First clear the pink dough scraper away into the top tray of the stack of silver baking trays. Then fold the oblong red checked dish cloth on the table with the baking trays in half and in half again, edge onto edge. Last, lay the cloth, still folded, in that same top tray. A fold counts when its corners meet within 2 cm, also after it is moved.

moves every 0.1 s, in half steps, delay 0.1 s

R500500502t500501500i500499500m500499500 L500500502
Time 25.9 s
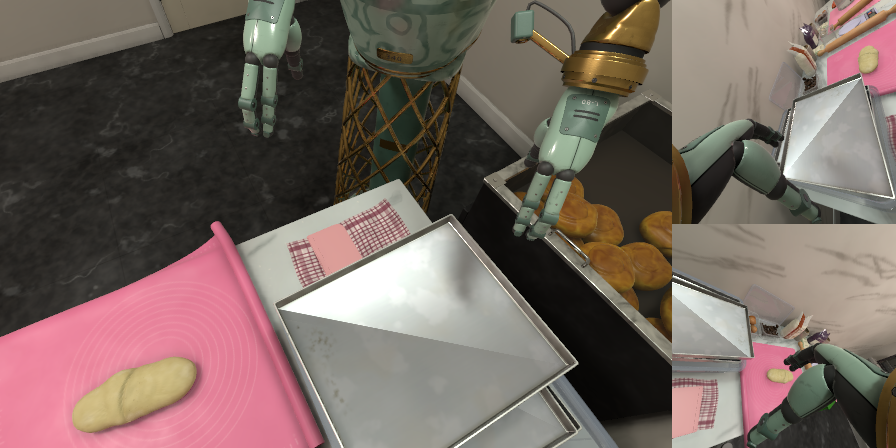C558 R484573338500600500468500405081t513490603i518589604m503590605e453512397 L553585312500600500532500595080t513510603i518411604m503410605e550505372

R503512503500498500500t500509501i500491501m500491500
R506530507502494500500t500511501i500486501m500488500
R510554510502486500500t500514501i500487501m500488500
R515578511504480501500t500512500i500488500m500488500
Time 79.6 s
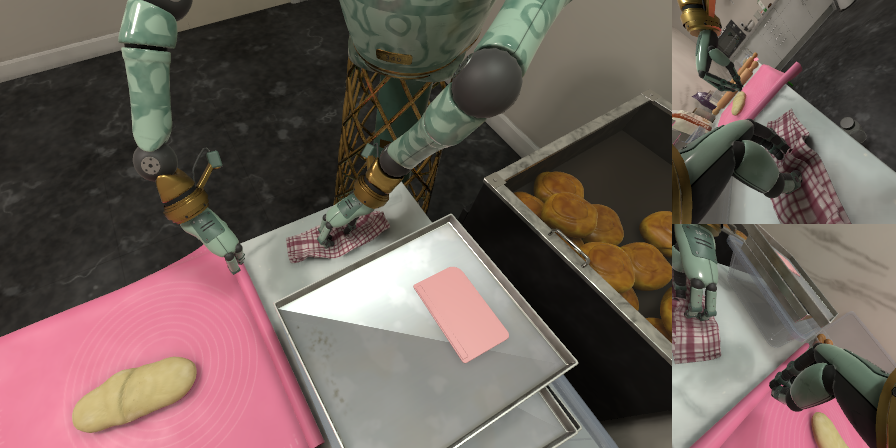C558 R457642320503600498567496426000t512536603i519542605m503540604e447559373 L501661344498600499587502549023t513474602i518441604m503437604e542569339

L502502502t500500501i500502500
Lt500503502
Lt499504502i500499501m500501501
Lt499504502
Lt499505502i500499501
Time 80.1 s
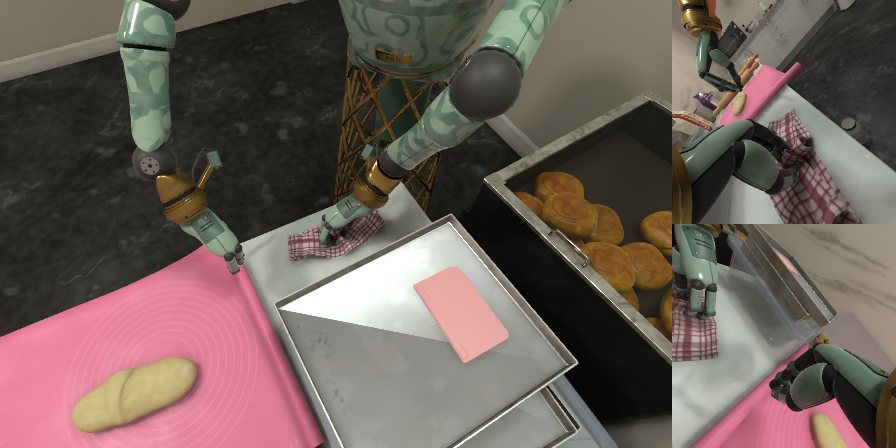C558 R457642320503600498567496426000t512536603i519542605m503540604e447559373 L500661344498600499587503549016t513471603i518444604m503441604e542569339

Lt500507501i500497500m500499500
Lt500510501i500496500m500498500
hold
Lt500510501i500496501
Lt499509501m500498500
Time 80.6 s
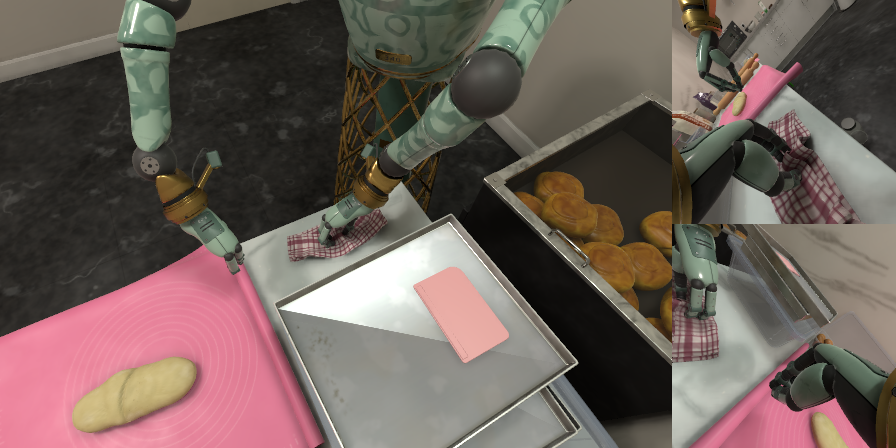C558 R457642320503600498567496426000t512536603i519542605m503540604e447559373 L500661344498600499587502549023t513476603i518441604m503440605e542569339

Lt500501501i500500501m500500501
Lt500493499i500505499m500503499
Lt501486497i500509498m500505499
Lt501485497i500509498m500505499
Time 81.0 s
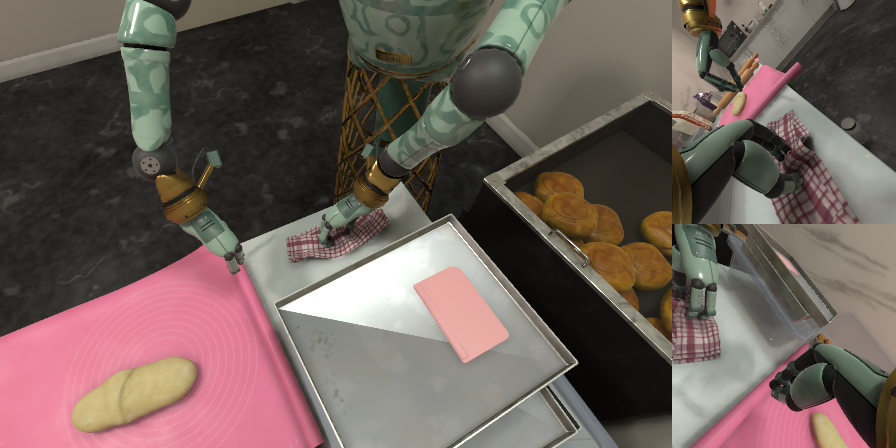C558 R457642320503600498567496426000t512536603i519542605m503540604e447559373 L501660344498600499587502549026t513478604i518440605m503440605e542569339

Ri499499500 Lt501489497i500507498m500504499
Lt501493498m500504499
Lt500495499i500504500m500503500
L505502503m500503500
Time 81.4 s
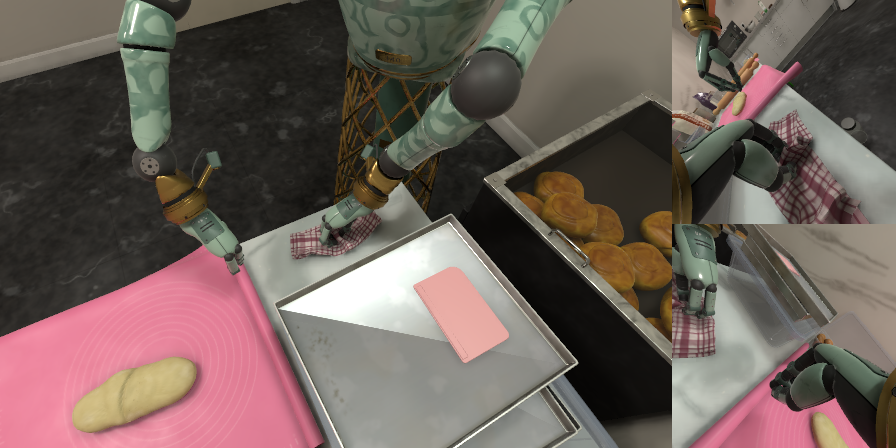C558 R457642320503600498567496426000t512536603i519542605m503540604e447559373 L500661344498600499587502549005t514465601i518449603m503445603e542569339

Lt500496499i499504499
Lt501494499i499505499m500503500
Lt501494498i500506499m500503500
Ri500499500 Lm500503500
Rt500500499 Lt501493497i500507498m500503499
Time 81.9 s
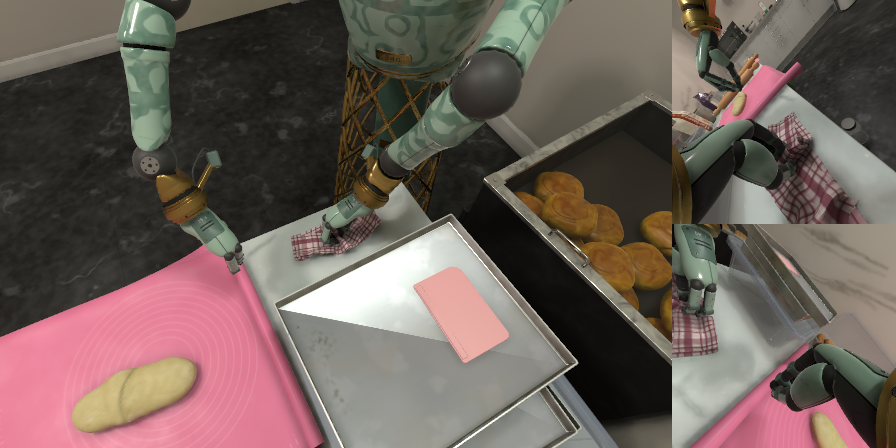C558 R457642320503600498567496426000t512536603i518542605m503540604e447559373 L501661344498600499587503549002t514464602i518450604m503448604e542570339

Lm500503499
Lt501492497
hold
Rt500501500 L502502502m501503500
L502490502
L505474503
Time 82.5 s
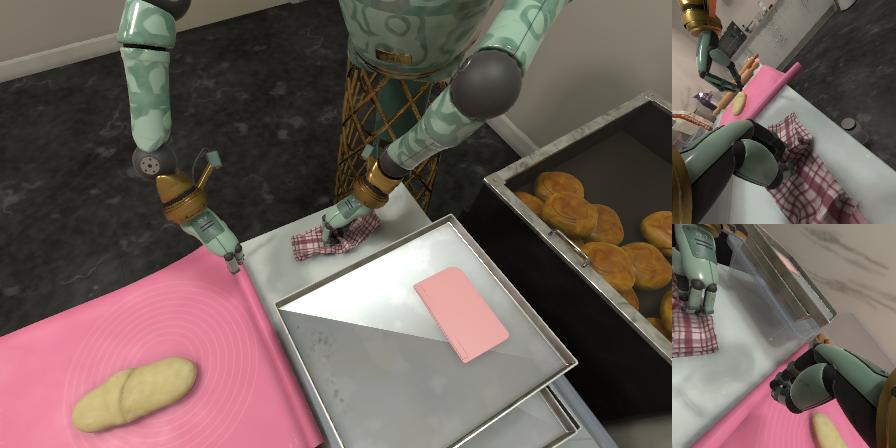C558 R457642320503600498567496426000t512535602i519542605m503540604e447559373 L501661344498600499587502549002t514464602i518450604m504450604e542569339

Rt500501500 L505460503t500491497i499507498m500503499
L505450503
L507440503505502493500
L509430504507504486500i500508497m500503499e498416500
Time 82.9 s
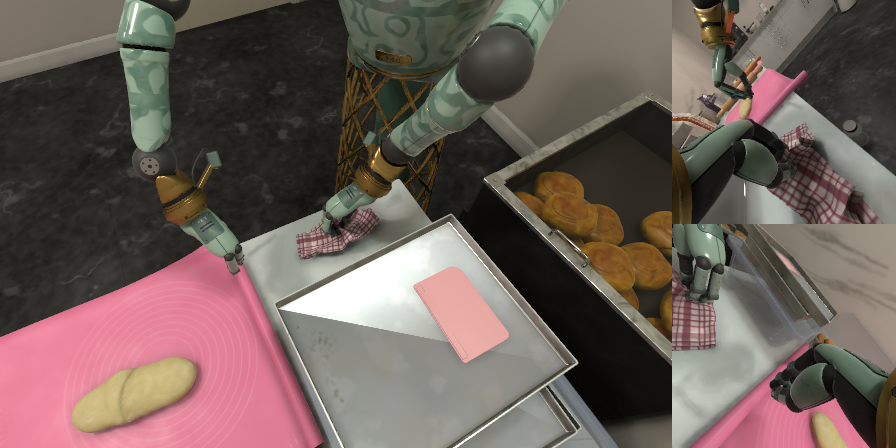C558 R457642320503600498567496426000t512535603i519542605m503540604e447559373 L501651344499600499587501549001t514464602i517450604m504451604e542562338

L512426508509506486500t501490496e500412508
L512430508509506486500e496414519
L510446506506504488500
Rt500501500 L507464505505502493500
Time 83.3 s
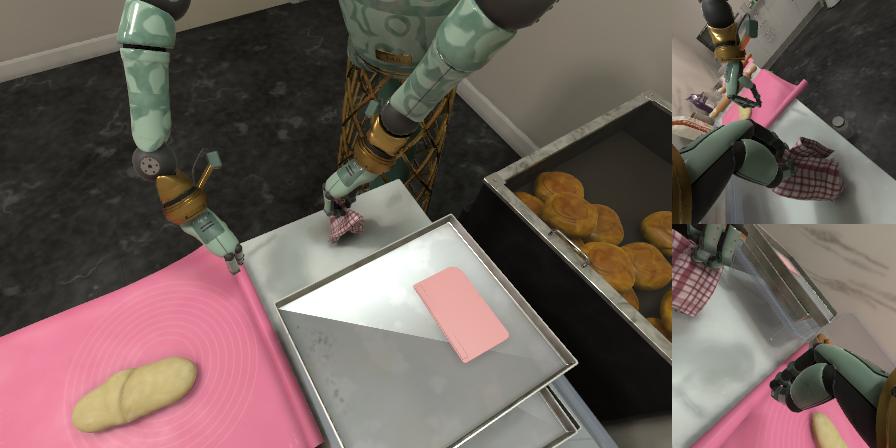C558 R457642320503600498567496426000t512535603i519542606m503540604e447559373 L503636345510599505589489545001t514464602i517450604m504451604e541543340

L505484503503502495500
L504496501
hold
hold
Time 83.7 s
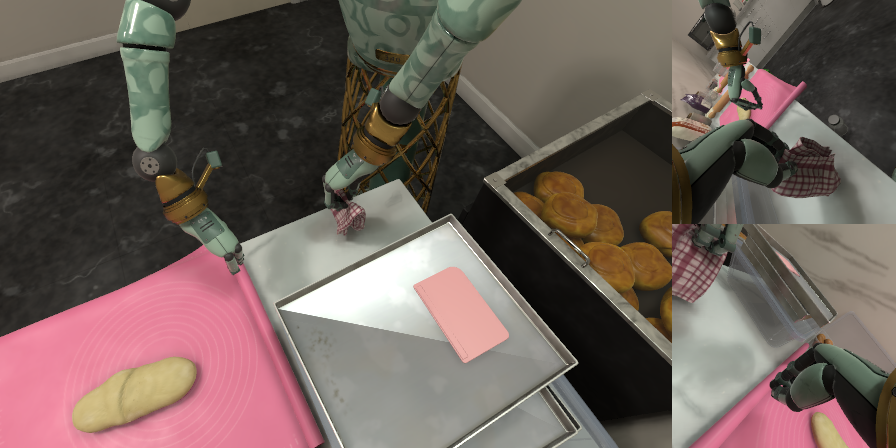C558 R457642320503600498567496426000t512536603i519542606m503540604e447559373 L504633346513599507589486544001t514464602i517450604m504451604e541537343

L502500502
Rt500501500
hold
Ri500498499
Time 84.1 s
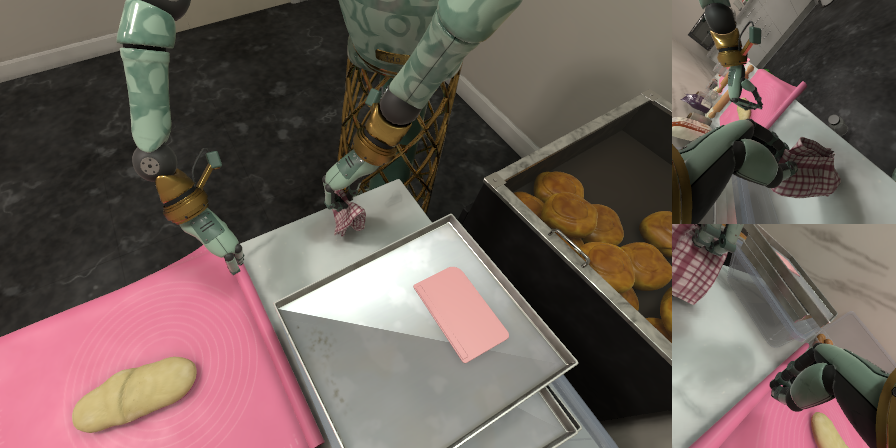C558 R457642320503600498567496426000t512536603i519542606m503540604e447559373 L504633346513599507589486544001t514464602i517450604m504451604e541537343

hold
hold
hold
hold
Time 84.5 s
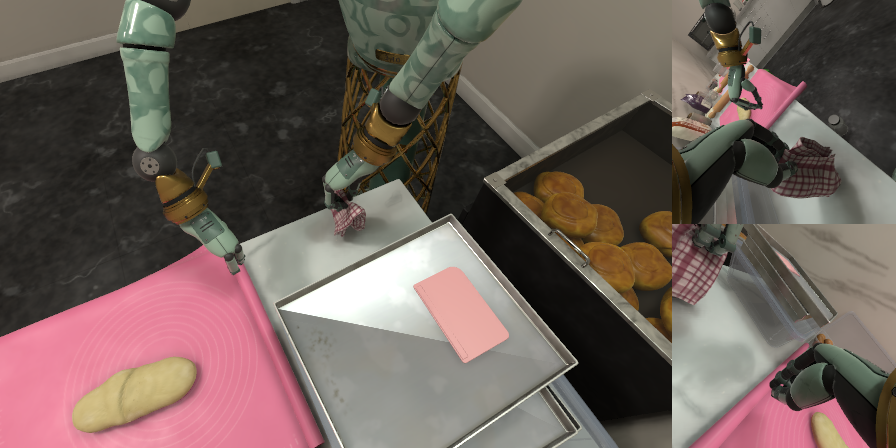C558 R457642320503600498567496426000t512536603i519542605m503541604e447559373 L504633346513599507589486544001t514464602i517450604m504451604e541537343

hold
hold
hold
hold
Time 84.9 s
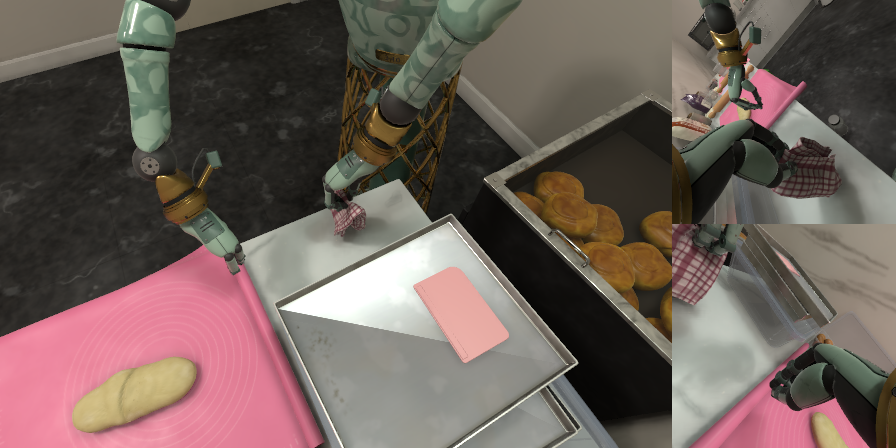C558 R457642320503600498567496426000t512536603i519542605m503541604e447559373 L504633346513599507589486544001t514464602i517450604m504451604e541537343

L516500509501500496500
L532500515506500488500
L551500525510500479500
L568502536513500475500
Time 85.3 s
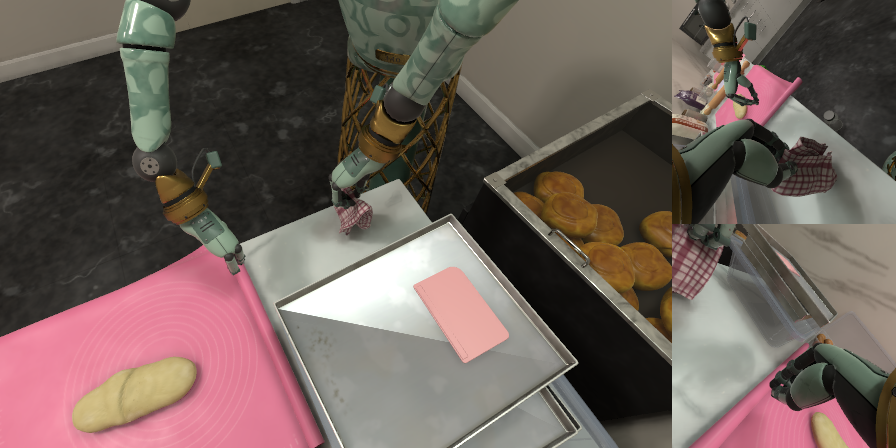C558 R457642320503600498567496426000t512536603i519542605m503541604e447559373 L509633348519598509588479543001t514464602i517450604m504451604e541535343

L579502539514500470500
L583502540515500468500
L583502540517500467500
Rt500501500 L584504542517500467500
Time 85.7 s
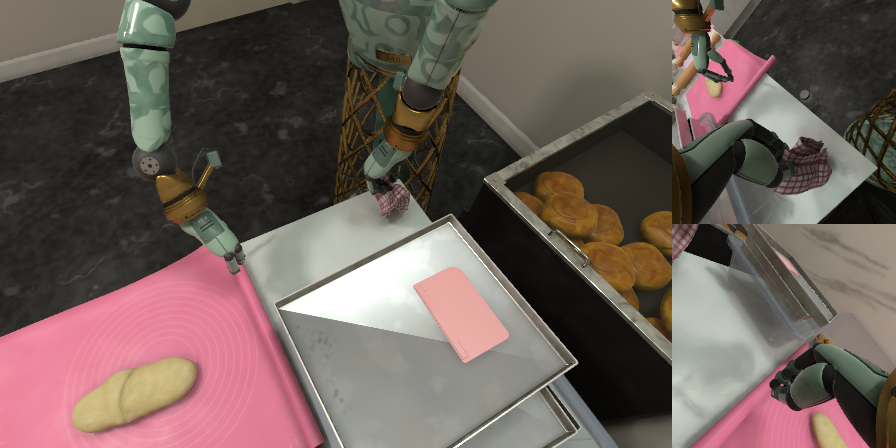C558 R457642320503600498567496426000t512536603i519542605m503541604e447559373 L526633356540590519581456540001t514464603i517450604m504451604e539531347

L588504543514500472500
L588506543511500477500
L586514542508500482500e515532468
L578530537507500484500
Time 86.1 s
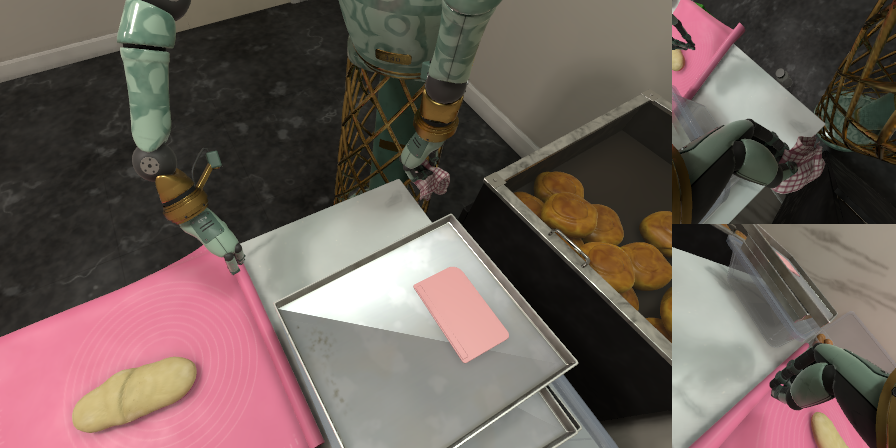C558 R457642320503600498567496426000t512536603i519542605m503541604e447559373 L545634366556578528570438534001t514464603i517450604m504451604e537532348

L551558525e513582458
L519582510e510596465
L498588500
L487580495498500502500
